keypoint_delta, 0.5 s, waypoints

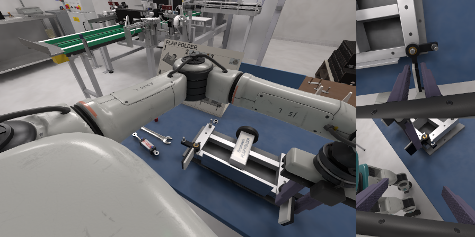R 385 335 -36, -52 75 41, 86 45 26, 128. L 276 409 132, 0 100 0, 85 0 -53, 25. Base. Camera 482, 0 67 74, 100 0 0

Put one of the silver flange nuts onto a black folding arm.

L498459507513499492489499507
